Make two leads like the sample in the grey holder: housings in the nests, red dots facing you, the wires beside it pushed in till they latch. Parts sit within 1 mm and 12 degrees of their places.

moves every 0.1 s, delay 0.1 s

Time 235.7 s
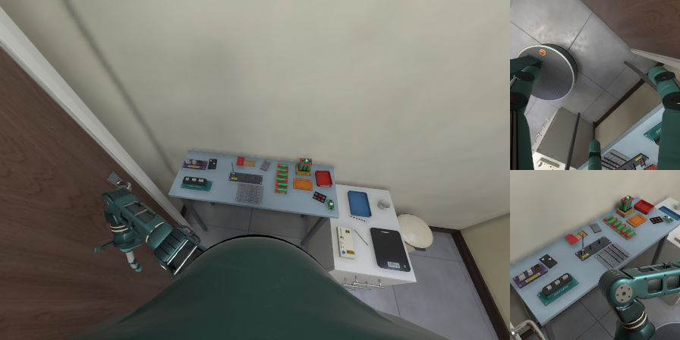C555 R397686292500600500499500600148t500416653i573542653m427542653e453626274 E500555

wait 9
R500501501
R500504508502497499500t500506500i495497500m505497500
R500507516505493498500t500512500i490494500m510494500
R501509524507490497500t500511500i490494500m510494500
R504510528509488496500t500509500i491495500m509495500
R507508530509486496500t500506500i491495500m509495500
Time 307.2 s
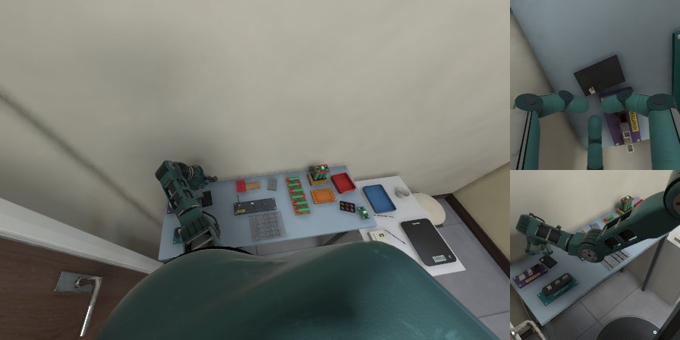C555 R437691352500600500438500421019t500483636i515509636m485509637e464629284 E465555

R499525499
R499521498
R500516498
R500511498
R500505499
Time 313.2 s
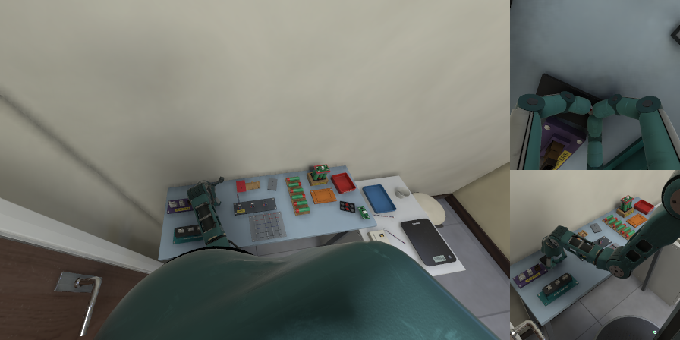C555 R447705342500600500523500403009t500484636i506504634m487508636e481643266 E465555

Rt500499500i508504502
hold
Ri503502501
hold
hold
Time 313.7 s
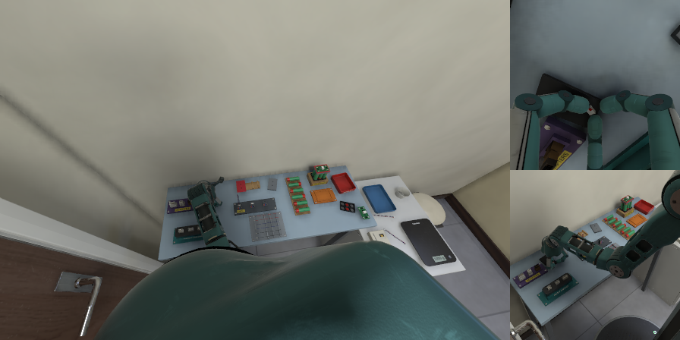C555 R447705342500600500523500403018t500483636i515508636m485509637e481643266 E465555

R500494501500503500500
R500488501500506500500
R500487502500511500500
R500490502499515500500
R499491503499517500500
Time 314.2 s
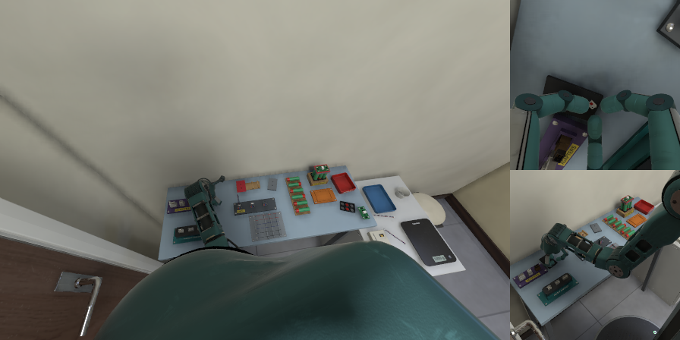C555 R447700343500600499508500400018t500483636i515509636m485509637e480643267 E465555

R499492503499518500500
R500492503499518499500
R500493502500518499500
R499494502500518500500
R499496502499518500500
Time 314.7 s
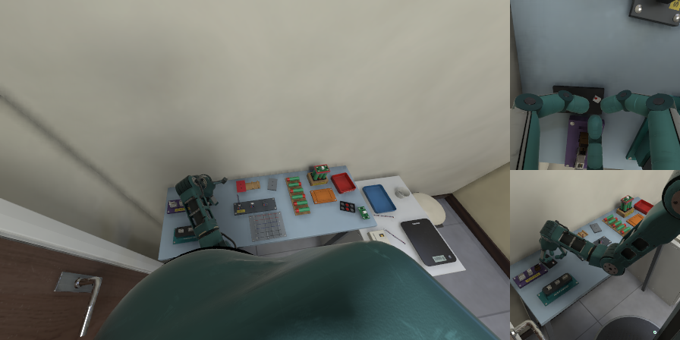C555 R447696344499600499474499403018t500483636i515509636m485509637e476640271 E465555

R498497502499518499500
R498497502500518499500
R498498502500517500500
R498498502499517500500
R498498502499518500500
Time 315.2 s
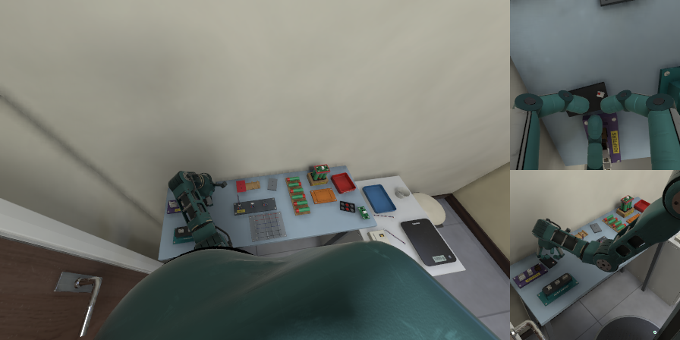C555 R446695345499600498444498417018t500483636i515509636m485509637e472637276 E465555

R498498502500518500500
R498499501500518499500
R498499501500518499500
R498498502500518500500
R498498501500518500500
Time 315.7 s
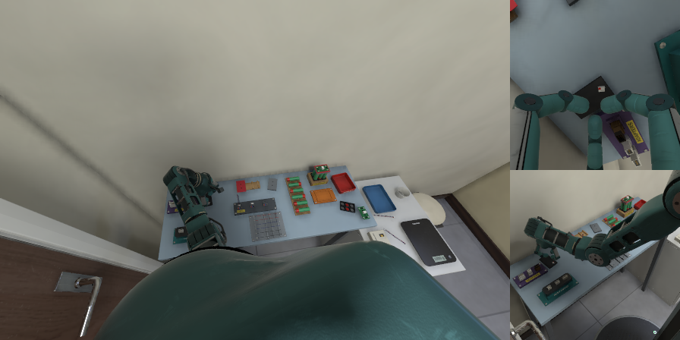C555 R445694346499600498421498438018t500483636i515509636m485509637e468634280 E465555

R498499501499518500500
R498499502499518500500
R498498502500518499500
R498498501500518499500
R498498501500518500500
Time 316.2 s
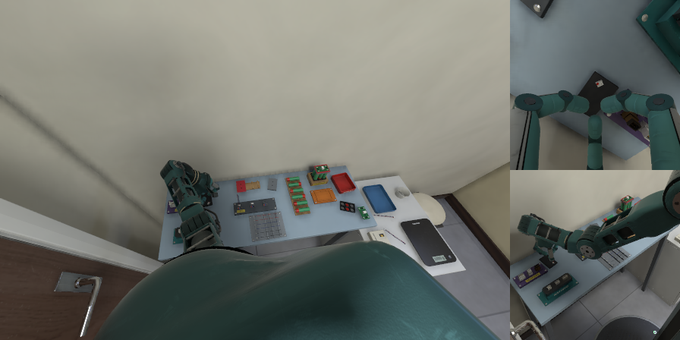C555 R444693346499600499404499472018t500483636i515509636m485509637e463627288 E465555

R498498502500518500500
R498499502500518499500
R499498502500517499500
R499498502500517500500
R499498502500517500500
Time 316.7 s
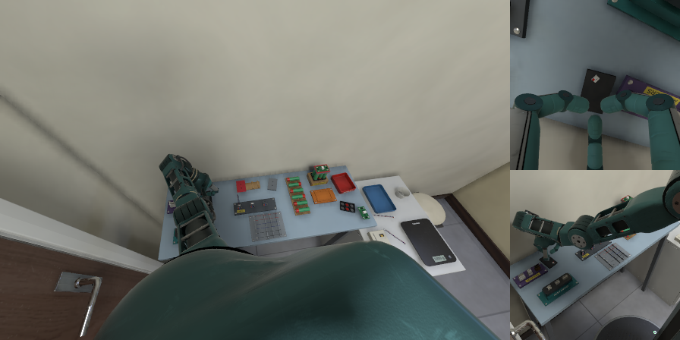C555 R443692347500600499400500502018t500483636i515509636m485509637e460621293 E465555

R499498501500515499500
R499498500500513499500
R499499500500510500500
R500499501500507500500
R500499500500504500500
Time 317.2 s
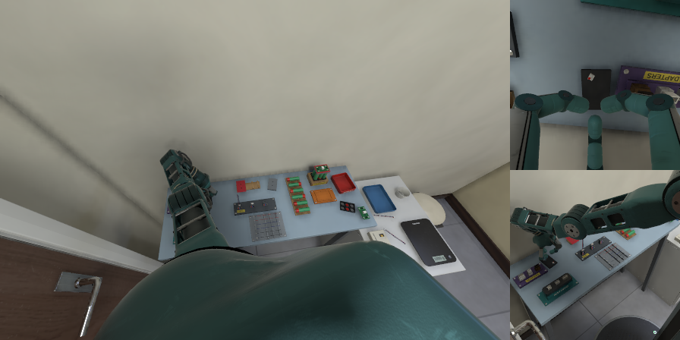C555 R443692348500600500404500527018t500483636i515509636m485509637e458612300 E465555

hold
hold
hold
R505510495500498500500
R511520489
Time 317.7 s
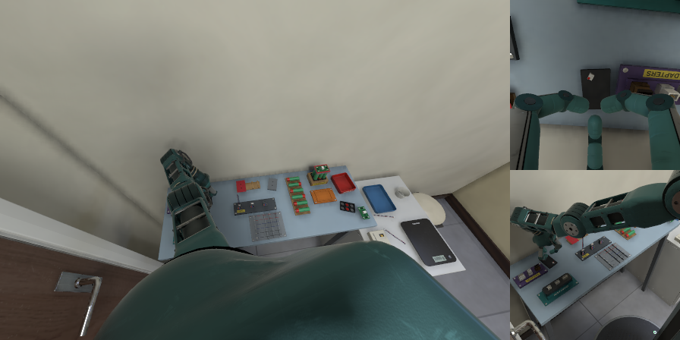C555 R443693347500600500404500527018t500483636i515509636m485509637e458614299 E465555

R514523486500497500500
R513521487
R508518491501498500500
R504514496
R501508499
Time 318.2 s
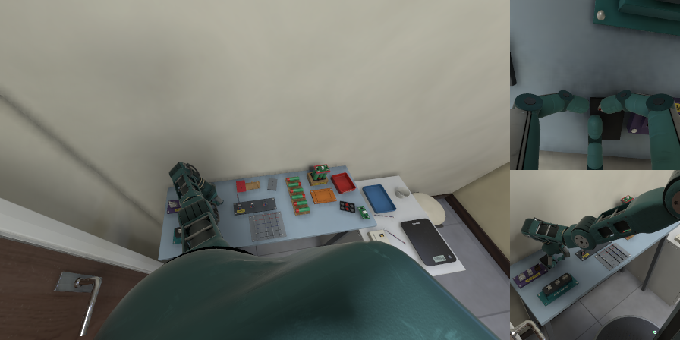C555 R448704342500600500403500524018t500483636i515509636m485509637e463622293 E465555

R500503500
hold
hold
hold
R500501500
R500502500
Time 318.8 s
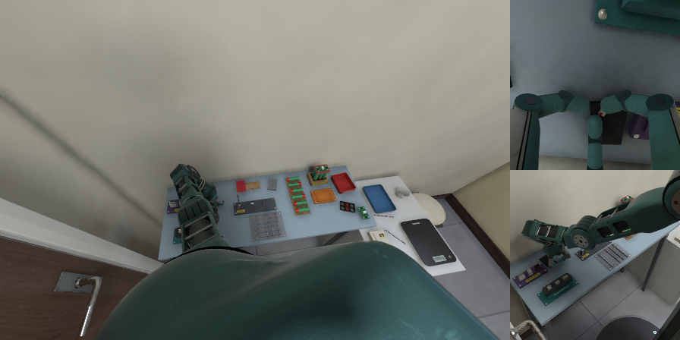C555 R448704342500600500403500524018t500483636i515509636m485509637e462622293 E465555

hold
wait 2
R500501500
hold
hold
R500501500
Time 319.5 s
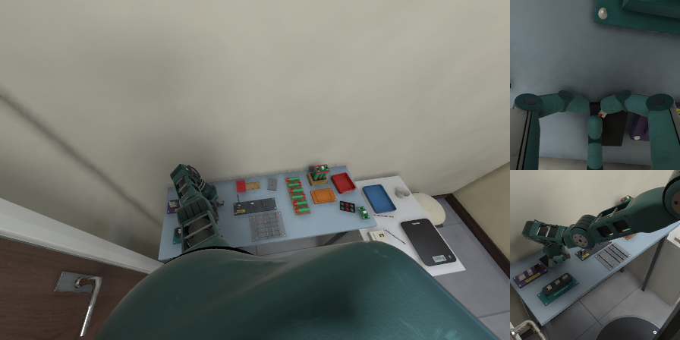C555 R448705342500600500403500524018t500483636i515509636m485509636e462621294 E465555

R500502500
hold
hold
R500500500i501500501
R500498500
Rm499501502
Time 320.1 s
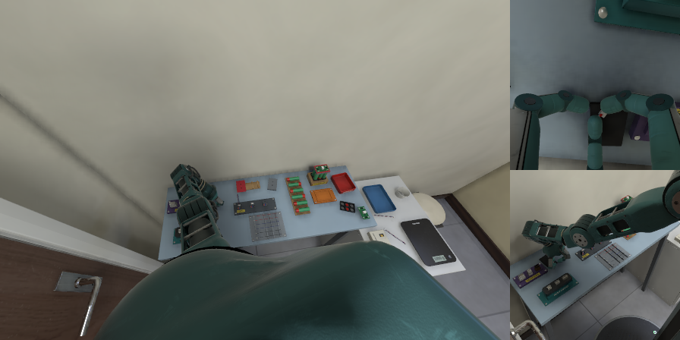C555 R448705342500600500403500524018t500483636i515509636m485509636e462621294 E465555

Rm499500501
R499501500
hold
R500501500
Rm500500499
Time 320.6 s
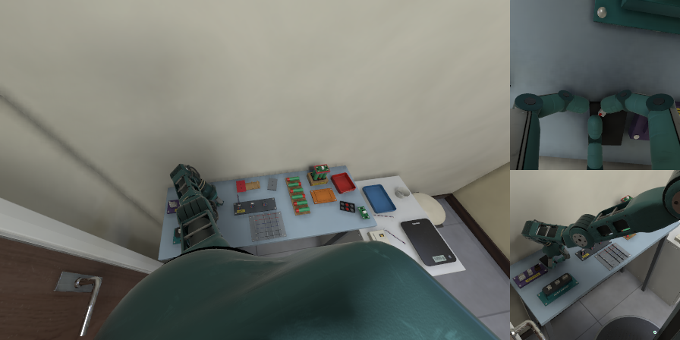C555 R448705342500600500403500524018t500483636i515509637m485509637e462621294 E465555

hold
hold
Rm500500501
hold
R500501500
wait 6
Rt500505500i496498500m504498500
hold
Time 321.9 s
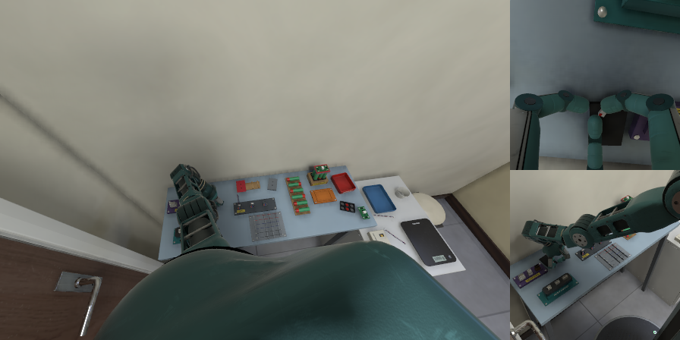C555 R448705342500600500403500524016t500484636i514508636m486508636e462621294 E465555

Ri496498500m504498500
Rt500499500i500500501m500500501
Rt500501499i498499498m502499498
hold
hold
hold
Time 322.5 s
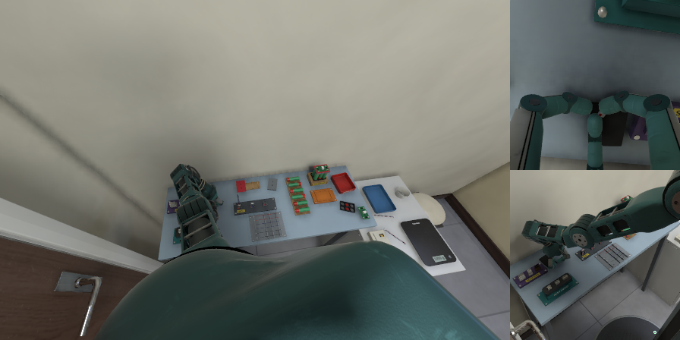C555 R448705342500600500403500524011t500487636i513507636m488507636e462621294 E465555

hold
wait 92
R500492500
R499484501500501502500
R497483505501504506500
R496486508501508510500
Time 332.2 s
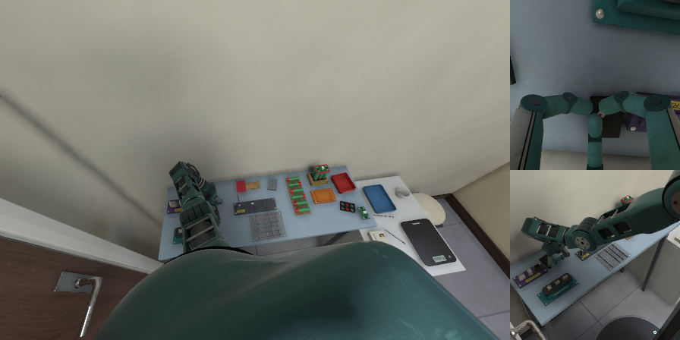C555 R448700343496600501404496526011t500487636i513507636m488507636e465624292 E465555

R495489510502510513500
R494492510503511515500
R495494508503511515500
R496495505502511515500
R497495502502512515500
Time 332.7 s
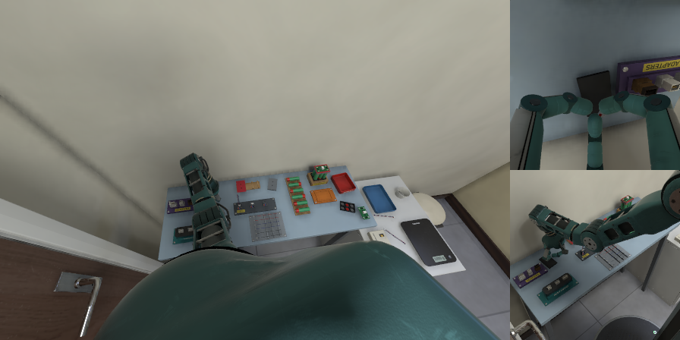C555 R444696347471595509415470544011t500487636i513507636m488507636e472629290 E465555

R497496500502512514500
R498496499501513514500
R499496497501513514500
R501496494500513514500
R502496493500513514500
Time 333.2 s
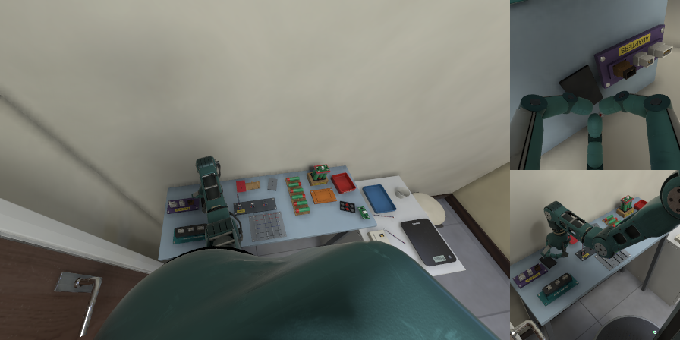C555 R443693347453586519436451560011t500487636i513507636m488507636e479634285 E465555

R502495491499513514500
R503495490498513513500
R504494489497513513500
R505493488497513513500
R506493486496513514500
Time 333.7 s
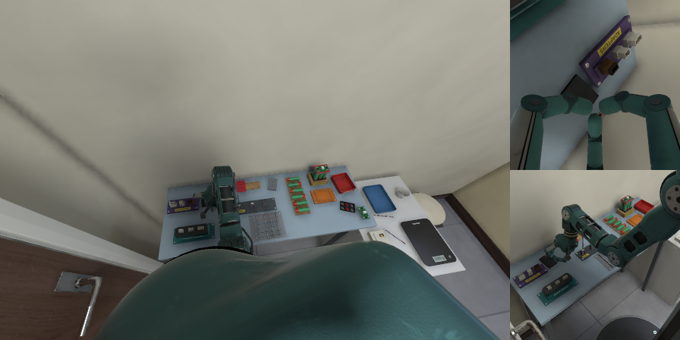C555 R444689341438572532470441575011t500487636i513507636m488507636e488642272 E465555

R507493486495512514500
R507493486494512513500
R507494486494512513500
R507494487494512513500
R507495488493511513500
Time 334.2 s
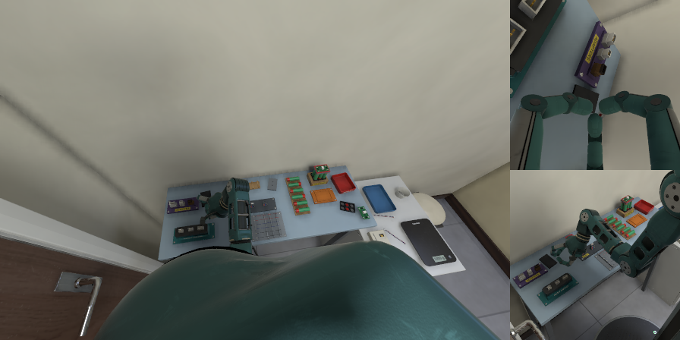C555 R448685334430559540503446584011t500487636i513507636m488507636e493646260 E465555

R507496490493511514500
R508497491493511514500
R508498492492511513500
R508498494492511513500
R508499495493511514500
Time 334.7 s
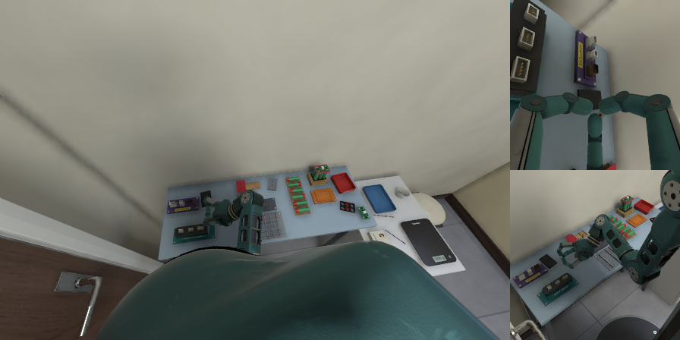C555 R452683330426547548533464587011t500487636i513507636m488507636e495647252 E465555

R508499496493511514500
R508500497493511513500
R508500498493511513500
R509500498493511514500
R509499498493511514500
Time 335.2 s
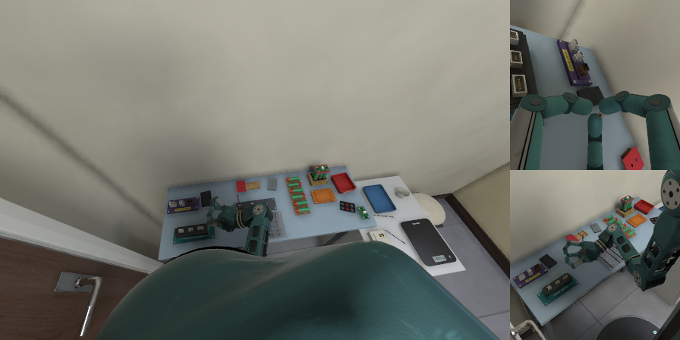C555 R457683328426535558557487581011t500487636i513507636m488507636e495648246 E465555

R508499498493511513500
R507499499493510513500
R507500499493510514500
R508499498492511514500
R508499498493510514500
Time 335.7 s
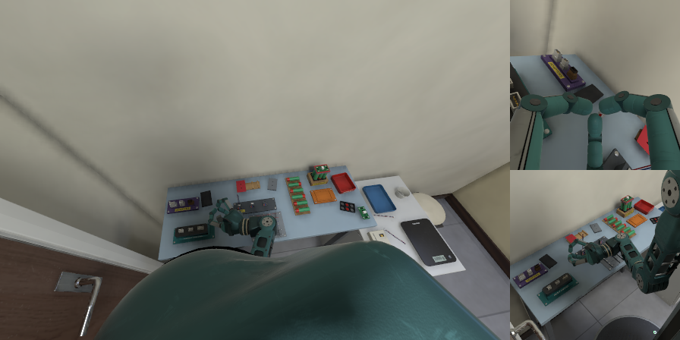C555 R461682328431526568572514568011t500487636i513507636m488507636e494648241 E465555

R507499498493510515500
R507499498493510515500
R508498497493510514500
R509499498493510514500
R509499498493510514500
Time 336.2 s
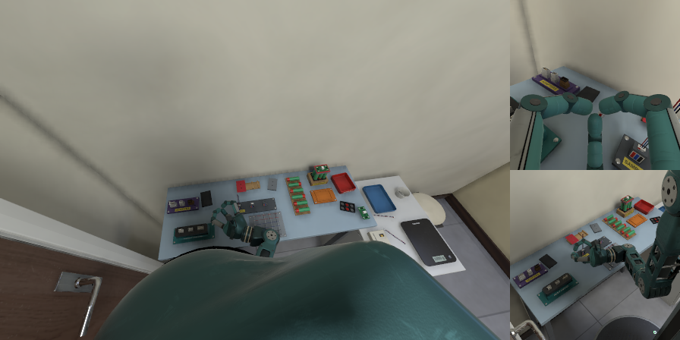C555 R465681327438518576576540552011t500487636i513507636m488507636e493648238 E465555

R510499499493510515500
R512500499493509515500
R513500500493509514500
R515501501493510514500
R517502502493511514500
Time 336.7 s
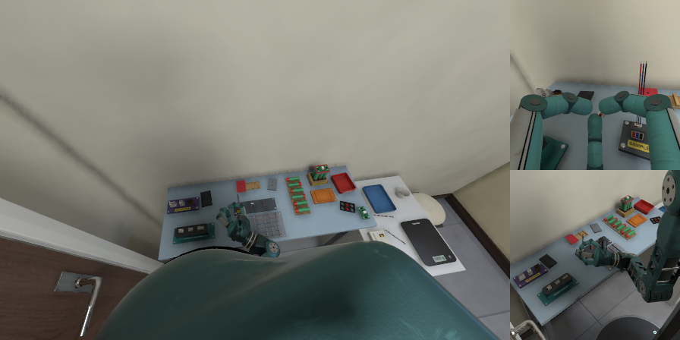C555 R473681327449513585567568529011t500487636i513507636m488507636e491648234 E465555

R519502502493511514500
R522503503493511515500
R524503505494510515500
R526503507494511514500
R528504508494511514500
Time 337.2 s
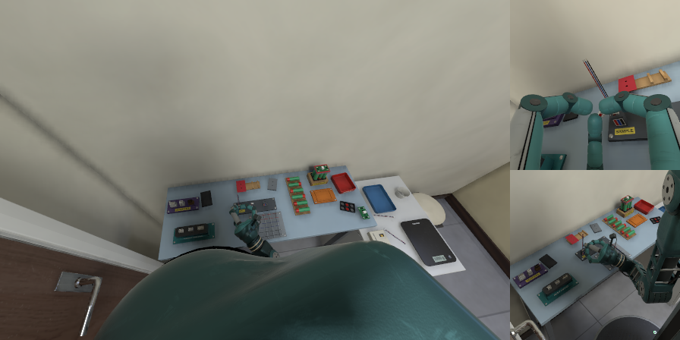C555 R486682330463513592549587507011t500487636i513507636m488507636e490648234 E465555

R529505509494511514500
R530505511494512514500
R530506513494511514500
R530506515494510514500
R528506516494509514500
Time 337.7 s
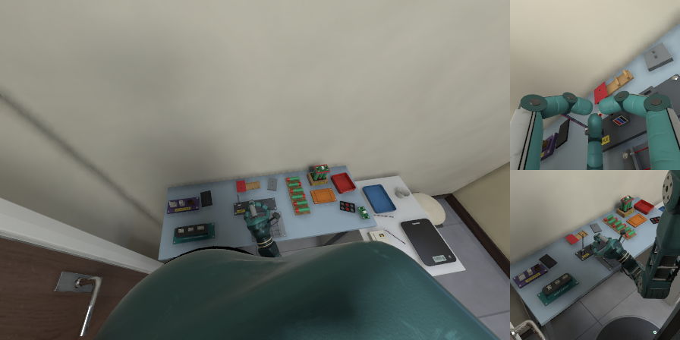C555 R501685335477515596526596491011t500487636i513507636m488507636e492648237 E465555

R525506515495508513500
R520506514495507511500
R515507512496505509500
R509510507498503506500
R503512502
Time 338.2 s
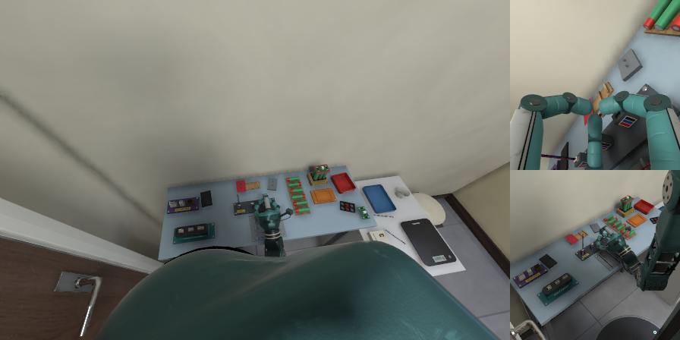C555 R512690343485519597503598481011t500487636i513507636m488507636e497648245 E465555

R500508500499501500500
R500503500
hold
hold
hold
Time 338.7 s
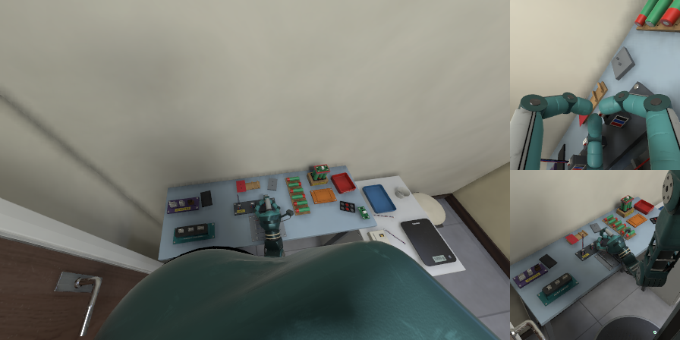C555 R512692343486520597503598480011t500487636i513507636m488507636e498648246 E465555

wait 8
R500501501
R500502501500500501500
R500502501
hold
hold
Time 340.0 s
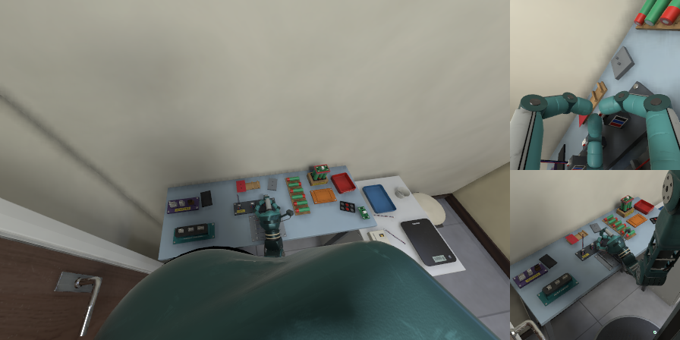C555 R512692343486520597502598480011t500487636i513507636m488507636e499648248 E465555

hold
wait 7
R500500499502500499500
R500500499503500499500
hold
hold
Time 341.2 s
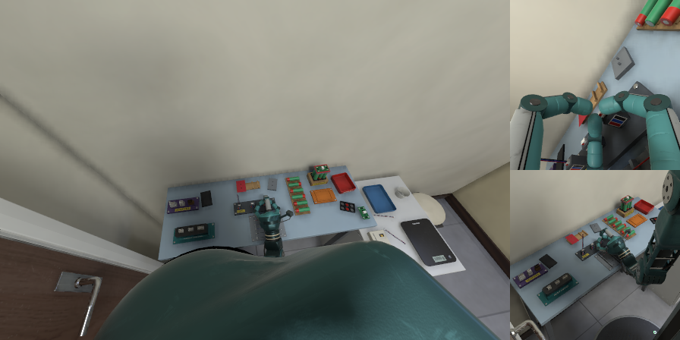C555 R512692343486518597503598483011t500487636i513507636m488507636e500647249 E465555

hold
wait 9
R500501500
hold
R500501500
R500501500
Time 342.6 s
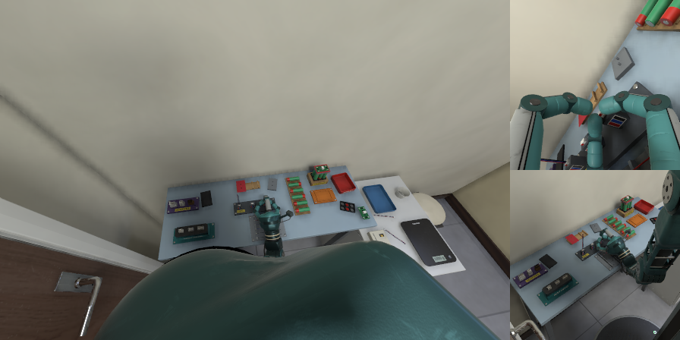C555 R512693343486518597503598483011t500487636i513507636m488507636e500647250 E465555

R500501500
R500501500
R500501500
hold
hold
hold
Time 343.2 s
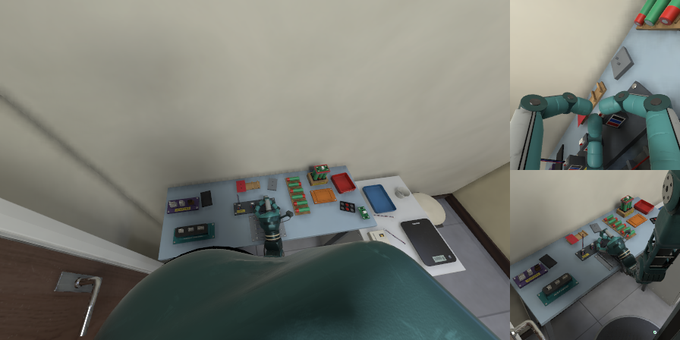C555 R512693343486518597503598483011t500487636i513507636m488507636e500647251 E465555

hold
hold
hold
R500501500
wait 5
Rm502499499
Rt500498500i499500500m501500500
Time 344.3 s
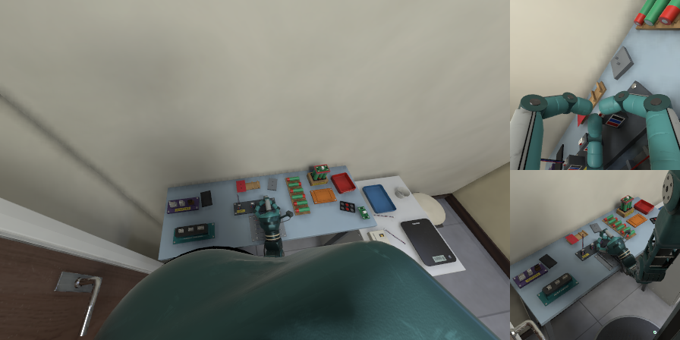C555 R512693343486518597503598483011t500487636i513507636m488507636e501647251 E465555

Rt500496500i501501500m498501500
Rt500495501i502501501m497502501
Rt500497501i503502501
Rm497502501
hold
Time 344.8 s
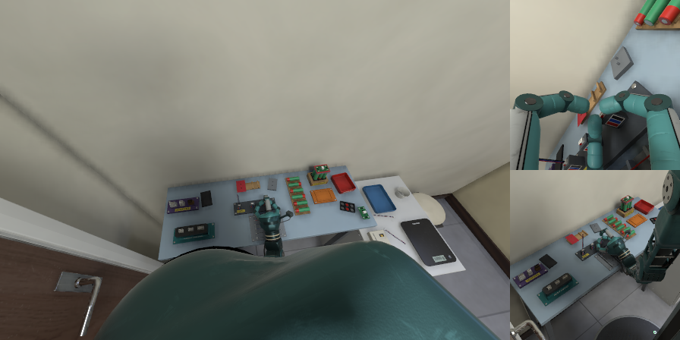C555 R512693343486518597503598483017t500483636i514508636m486508636e501647251 E465555

Ri502501500
Rm498501501
hold
hold
hold
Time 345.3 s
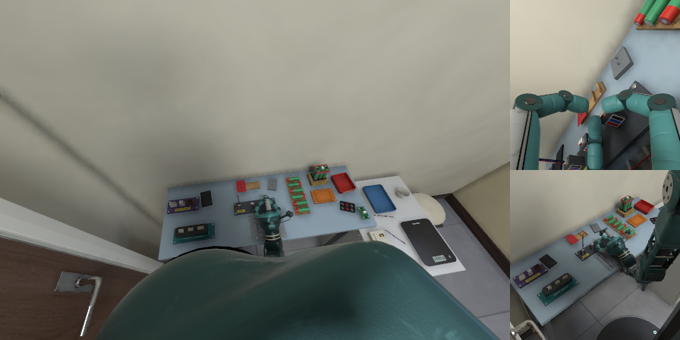C555 R512693343486518597503598483020t500483637i516509636m484509636e501647251 E465555

hold
Ri500500501
R500498496500499499500m500500501
R501493488499498498500i499500501
R501489486498495495500i499499500m501500500
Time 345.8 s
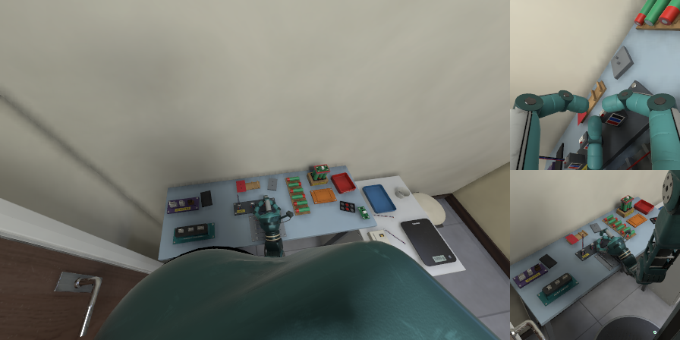C555 R512693342485518597504598482020t500483637i516509637m484509637e500647250 E465555

R500488490496492492500
R499490495494490489500i499500499
R499492496492489488500
R499495497492489488500
R498497496492489488500
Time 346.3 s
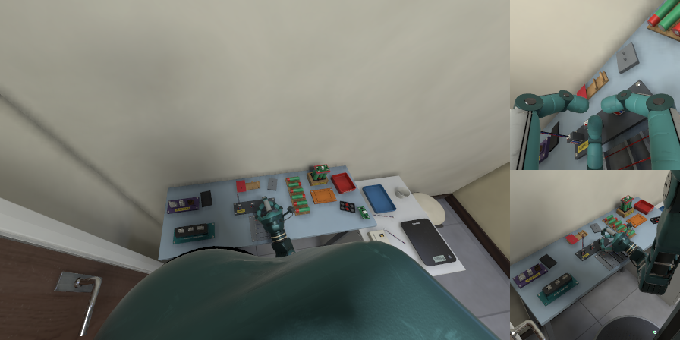C555 R512688337473534590527592473019t500483637i515509636m484509637e494648240 E465555

R497499496492490487500
R497500496492490487500
R498500497492489488500
R499500498492489488500
R498500498491490488500
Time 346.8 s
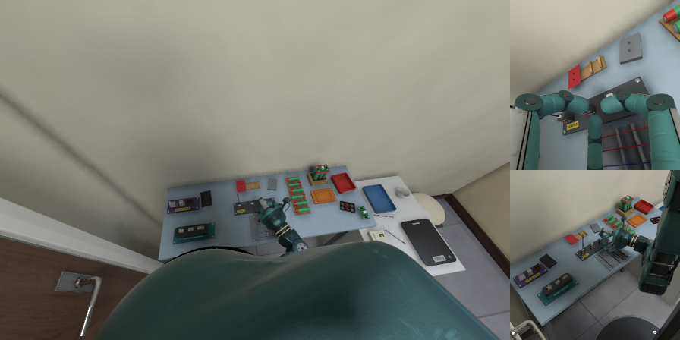C555 R511688335467554577554578468019t500483637i515509636m484509637e495648241 E465555

R497500497491489488500
R497499497492489487500
R497499497492490487500
R497499496491490488500
R498499496491490488500
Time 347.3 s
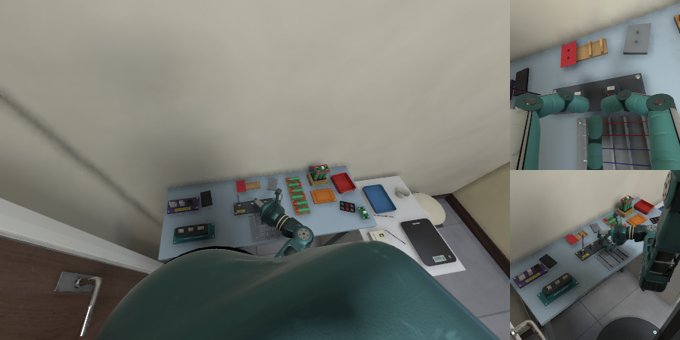C555 R509689333468572562574560469019t500483637i515509636m484509637e496648243 E465555

R498499497491489488500
R497500497491489488500
R496500496491490488500
R496499496491490488500
R497498496491490488500
